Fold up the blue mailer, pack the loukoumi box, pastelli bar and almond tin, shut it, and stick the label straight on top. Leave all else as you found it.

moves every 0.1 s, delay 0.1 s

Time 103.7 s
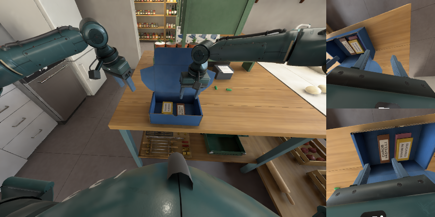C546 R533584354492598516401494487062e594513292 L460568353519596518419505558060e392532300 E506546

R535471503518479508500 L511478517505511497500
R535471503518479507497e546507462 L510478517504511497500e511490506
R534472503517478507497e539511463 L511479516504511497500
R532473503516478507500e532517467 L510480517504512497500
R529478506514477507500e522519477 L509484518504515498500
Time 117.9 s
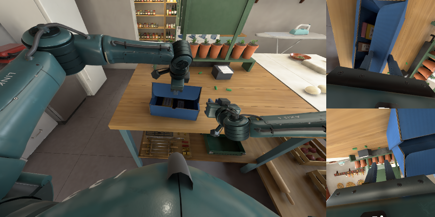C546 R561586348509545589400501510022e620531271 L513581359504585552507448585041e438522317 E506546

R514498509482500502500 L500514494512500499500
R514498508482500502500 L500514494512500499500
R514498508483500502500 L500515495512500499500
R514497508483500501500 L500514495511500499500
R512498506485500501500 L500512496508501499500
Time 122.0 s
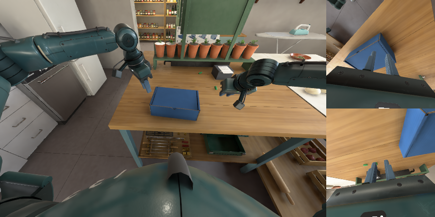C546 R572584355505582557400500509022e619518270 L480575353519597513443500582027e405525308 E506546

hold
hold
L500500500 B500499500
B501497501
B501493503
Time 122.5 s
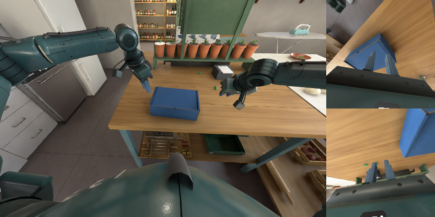C546 R572584355505582557400500509022e619518270 L480575353519597512444500583027e406525308 E506546

L500500500 B502489505
B502485507
B503481508
B504478509
B505476510
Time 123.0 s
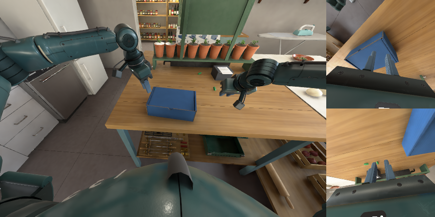C546 R572584355505582557400500509022e619518270 L480575353519597513444500583027e405525308 E506546

B505473511
B505470512
B505468514
B506467515
B506465515
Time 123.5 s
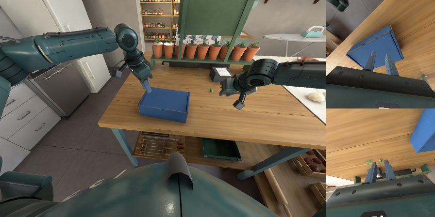C546 R572584355505582557400500509022e618518270 L480575353518597513444500583027e405525308 E506546

B506464515
B507463515
B507463516
B507463516
B506463516
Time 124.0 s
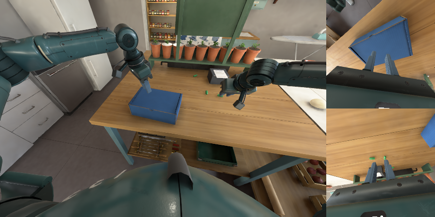C546 R572584355505582557400500509022e618518270 L480575353518597512444500583027e405525308 E506546

B506463515
B506465515
B506467514
B506469513
B506470513
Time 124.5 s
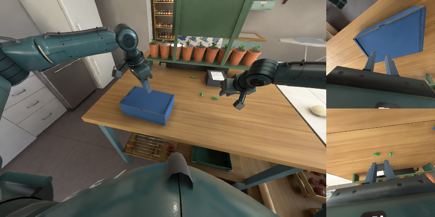C546 R572584355505582557400500509022e619518270 L480575353518597512444500583027e405525308 E506546

B505473512
B504476510
B503479509
B503482508
B502486506
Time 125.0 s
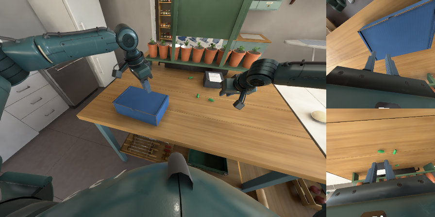C546 R572584355505582557400500509022e618518270 L480575353518597512444500583027e405525308 E506546

B502489504
B501493503
hold
hold
R505501510506493492500
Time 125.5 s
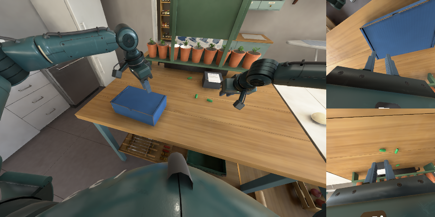C546 R572584355505582557400500509022e619518270 L480575353518597512444500583027e405525308 E506546

R511502520511486483503
R513502522513484481500
R512502522513484481500e504514500
R512501522514484481500e504517500
R512501522514484480503
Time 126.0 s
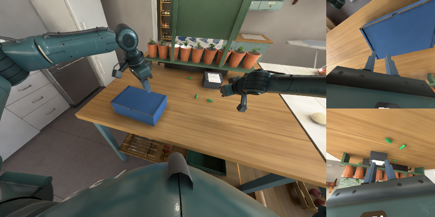C546 R578585367511563577408535484025e619524271 L480575353518597512444500583027e405525308 E506546

R511501522513483480500
R510500522513483481500
R510501521514484481500
R510502521514484481500
R509503521514484481500
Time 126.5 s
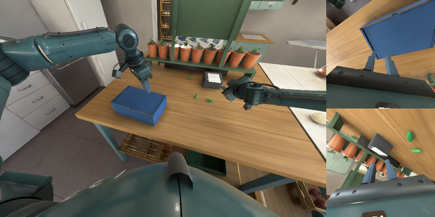C546 R584586379502538592436571472028e620532271 L480575353518597512444500583027e405525308 E506546

R509504520514484481503
R508507518512485483500
R506508517511486484500
R505507514510488486500
R505507511508491489500
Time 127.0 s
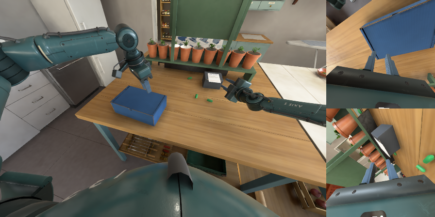C546 R588590388484519597470593477031e620547271 L480575353518597512444500583027e405525308 E506546

R504506509507492491500
R504507508507492491500e494518503
R505509509507492490500e491505511
R504510512509490488500e485498522
R504512514510487485500e479500527
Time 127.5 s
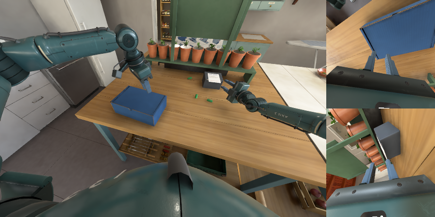C546 R591595394472510595492599488031e615554276 L480575353518597513444500583027e405525308 E506546

R502509510507490489500e483504519
R500503503503496496500
hold
hold
R497502508499500500496
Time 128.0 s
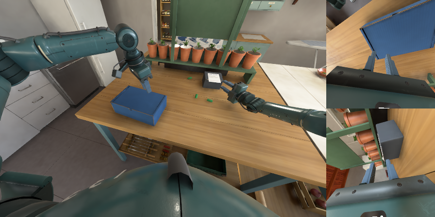C546 R591597396464507593503600494031e611555280 L480575353518597512444500583027e405525308 E506546

R493503515499499500494
R491503518
R492503517500500500497
R492503517
R493503516500500500500
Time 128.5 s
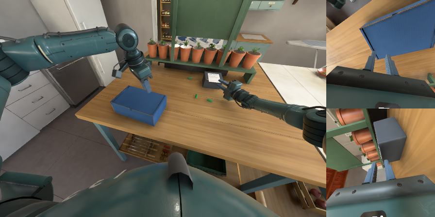C546 R587598405463507593503600493022e600558289 L480575353518597513444500583027e405525308 E506546

R495502510
hold
hold
R501500499500500500494
hold
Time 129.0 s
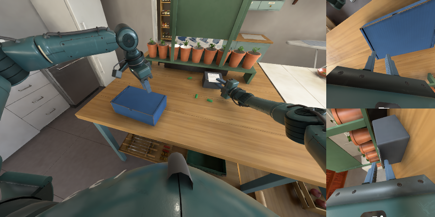C546 R586599408463507593503600493019e595559291 L480575353518597512444500583027e405525308 E506546

R500500500500500500494
R500500500500500500494
R500500500500500500495
R500500500500500500497
R500500500500500500497
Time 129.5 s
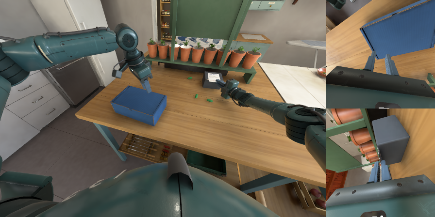C546 R586599408463507593503600493003e595559291 L480575353518597512444500583027e405525308 E506546

hold
hold
hold
R500489499
R501479497
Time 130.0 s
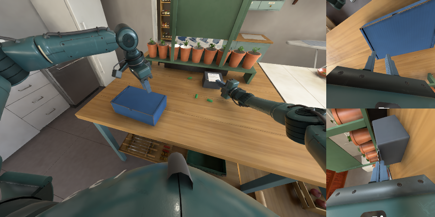C546 R586597408463507593503600493000e597558291 L480575353518597512444500583027e405525308 E506546

R500475495
R496477494 L499499501
R487481492500501500500 L496499503500501500500
R480485489499501501500 L494499504
R473490486499501501500 L493499505500501500500
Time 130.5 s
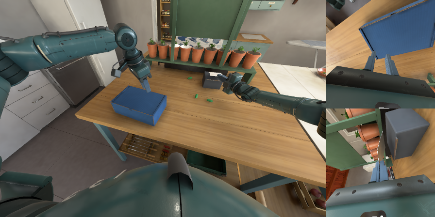C546 R581586404464508593502600493000e608550284 L479574354519597512444500583027e405525308 E506546

R468494485499502501500 L493499507500502500500
R470497486 L493499506500502500500
R476497489499501500500e503517490 L494498505
R478498490e502505495 L495498505500501500500
R478498490 L495499504500502500500
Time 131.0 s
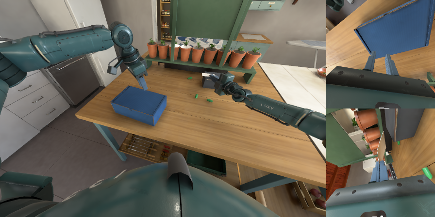C546 R566584397466509593500600490000e612558278 L475574357519597512447500585027e404526308 E506546

R476499489499501500500 L494499505
R467498485498502501500 L491498507500502500500
R458499481498502501500 L489498508
R455499480498502501500 L489498509500502500500
R455499479497503501500e488485515 L490498509500503500500
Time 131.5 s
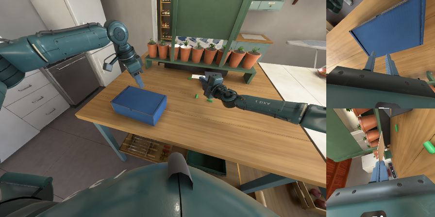C546 R546583388468511594499599488000e610550283 L470573361520597511450501587027e403526307 E506546

R455499479497503501500e484488517 L489498509500503500500
R454498480498502501500e481495517 L489497509500502500500
R454498480498502501500e479499517 L489497509501502500500
R455498479498502501500e475501518 L489498509501503500500
R455498479498502502500e473500518 L489498509500503500500
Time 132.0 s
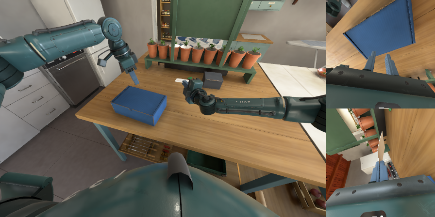C546 R521582376473515595496599484000e599546292 L464572366521597510455500589027e402527306 E506546

R454498480498502502500e469504518 L489497509500502501500
R454498480498502501500e467505517 L489497509500502501500
R455498479498502501500e463505516 L489497509500503500500
R454497479498502501500 L489498509500503500500
R454498479497502501500 L489498509500502500500
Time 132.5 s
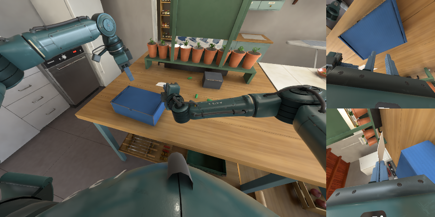C546 R495580364476518595493598480000e580549301 L458570371521597509460500591027e402527307 E506546

R455499479498502501500 L489498509500502500500
R455498480498502501500e455507507 L489498509500503500500
R454498480498502501500e453504505 L490498509500503500500
R460497482498502501500e458504502 L491498508
R478499489499501501500e477503500 L495499504501501500500
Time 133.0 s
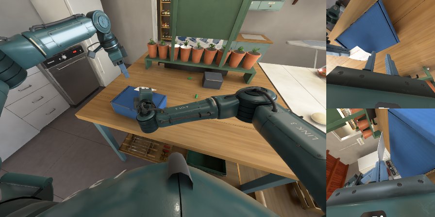C546 R471579353480521596490597476000e556552305 L452569376521597507464501593027e404527308 E506546

L499499501
hold
hold
hold
R499504499 L511509497
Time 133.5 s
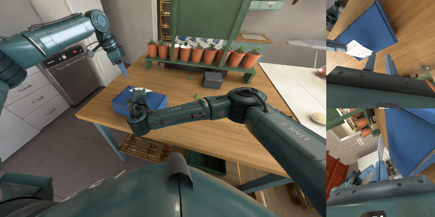C546 R469579352479521596490597476000e554553305 L452569376522597508464500593027e403527307 E506546

R498508498 L522517493
R498510497 L526519492
R498510497 L525518492e507504505
R498510496 L524519493e508503505
R498511496500499500500 L522519493
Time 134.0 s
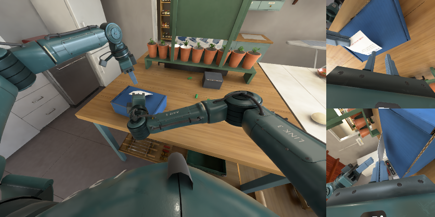C546 R468584351479521596490597476000e553556304 L465579372521597508464500593027e406530310 E506546

R499513497 L518519494
R499514498 L515519494
R498515497 L512519495
R498515497 L509519496
R499509498 L505521497
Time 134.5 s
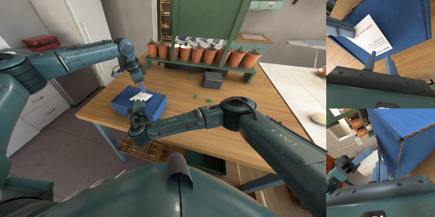C546 R467592349479521595490597476000e552561303 L473589369521597508464500593027e409534311 E506546

L502522499
L500520500
R500500500 L500515500
L500511500
hold
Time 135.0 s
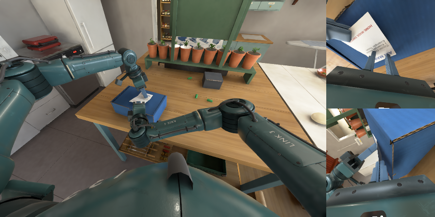C546 R467593349479521595490597476000e552561303 L473596369522597509464500593027e409538312 E506546

hold
R500500500500500500508
hold
hold
hold
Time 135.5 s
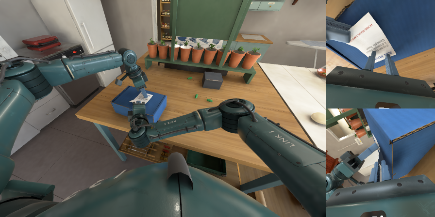C546 R467593349479521595490597476007e551561303 L473596370521597509464499593027e409538312 E506546

R500501501500500500505
hold
hold
hold
R498500497
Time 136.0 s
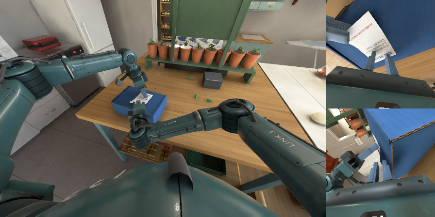C546 R467593349479521595490597477012e551561303 L473596370521597509464499593027e409538312 E506546

R494500489
R494499482e491501499
R499497480e496499500
R508495478e505499501
R519493476e513499501 Le501500501
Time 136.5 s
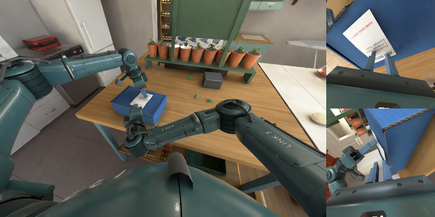C546 R467591338478521595490597477012e550561303 L473596370521597509464499593027e409538312 E506546

R526491476e519496502
R530489475
R533491483500501500513 L499505499
R537495498 L499494497
R540498507500500500525e541488498 L496490491
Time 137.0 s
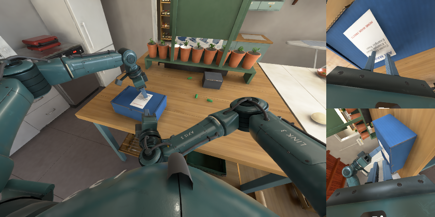C546 R484586328479521595490597476021e564559302 L473595368521597508464500593027e409536311 E506546

R541498509e543486495 L493492485
R540498509500500500520e543489491 L493502485
R540499509e543489488 L496512493
R531499507e532489490 L499513498
R514499503e514494495
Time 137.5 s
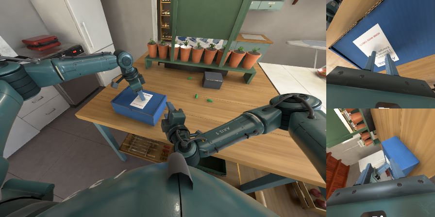C546 R505585333478521595490597476050e587552298 L470596363521597509464499593027e403537308 E506546

Re502499499 L500500499
R500501501 L499493497
L497490492
L493494484
L493504484
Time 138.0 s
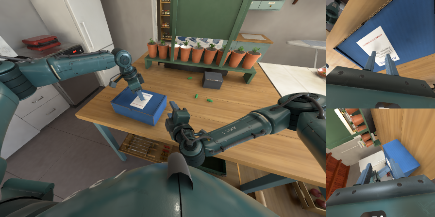C546 R506585333479521595490597476050e588552298 L469594359521597509464500593027e400536306 E506546

L496512492
L499512498
L501506500
L500500499
L499493498
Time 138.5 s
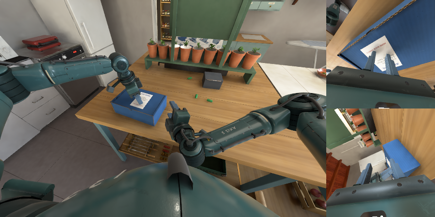C546 R506585333479521595490597476050e588552298 L468596357521597509464499593027e398537305 E506546

L497489493
L494494484
L493504484
L496512493
L500512499e501500500
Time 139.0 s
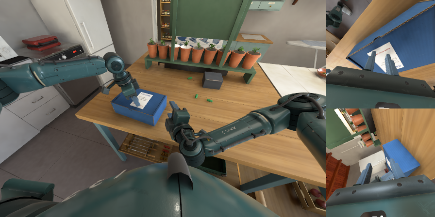C546 R506585333479521595490597476050e588552298 L466596352521597509464500593027e394537302 E506546

L501506500e501499501
L500500499
L499493497
L499489497
L499492499
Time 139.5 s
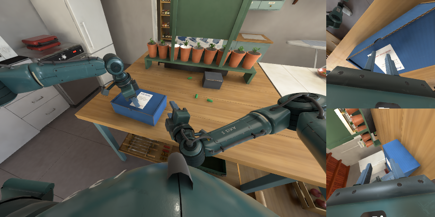C546 R506585333479521595490597476050e588552298 L465594351521597509464500593027e393535302 E506546

L500498500
hold
L500500500
L498490499
L495472499
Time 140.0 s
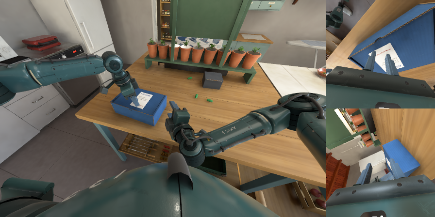C546 R506585333479521595490597476050e588552298 L465592350521597508464500593027e393535301 E506546

L486465497500500500511
L472471493
L462477491499500500518e477493477
L459479490e476492473
L459480490500500500513
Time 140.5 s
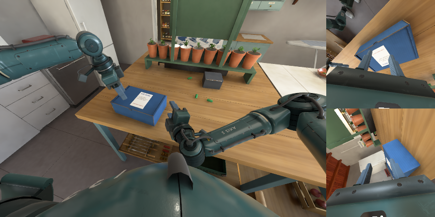C546 R506585333479521595490597476050e588552298 L449576347521597508464500593049e383529291 E506546

L458480490
L467485493
L485494496
hold
hold
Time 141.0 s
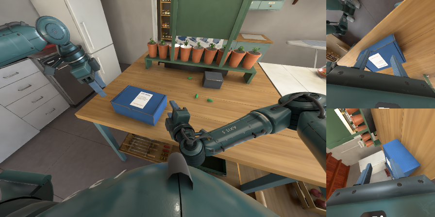C546 R506585333479521595490597476050e588552298 L436569343522597508464500593060e377529282 E506546

hold
hold
hold
L501500501
hold
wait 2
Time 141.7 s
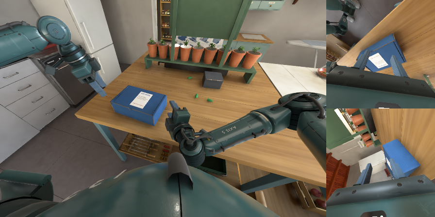C546 R506585333479521595490597476050e588552298 L436569344521597508464500593060e377529283 E506546

hold
hold
hold
hold
hold
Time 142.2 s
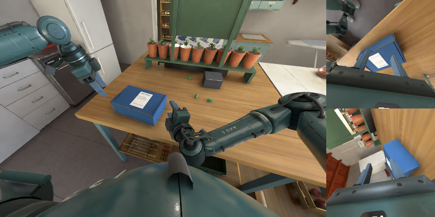C546 R506585333479521595490597476050e588552298 L436569344521597508464500593060e377529283 E506546

hold
hold
hold
hold
hold
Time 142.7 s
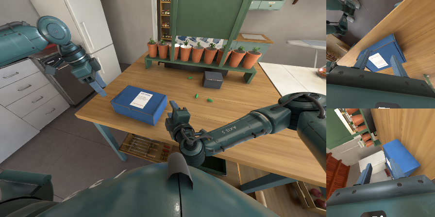C546 R506585333479521595490597476050e588552298 L436569344521597508464500593060e377529283 E506546

done
